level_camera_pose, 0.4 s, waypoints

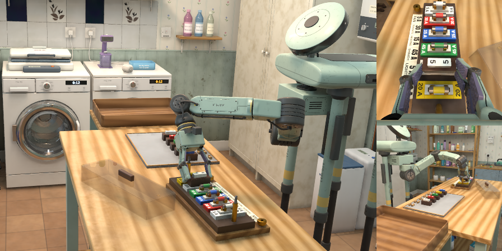R 68 626 1554, 26 76 -59, -91 -1 -40, 69. Base. Camera 708, 2 28 96, 100 -6 0
R517657638526576441409499460069 B500500500

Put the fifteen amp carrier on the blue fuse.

R517655638526577441409500459082 B500501500
